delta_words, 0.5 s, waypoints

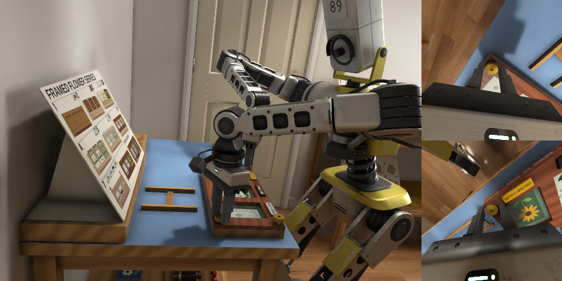R 160 351 953, 0 100 0, -31 0 -95, 32. L 58 351 619, 0 100 0, -49 0 87, 32. Base. Camera 403, 3 28 96, 99 -10 0

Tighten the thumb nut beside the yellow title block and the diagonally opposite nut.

R right 0 ccw 51 L right 0 ccw 51 B500500500
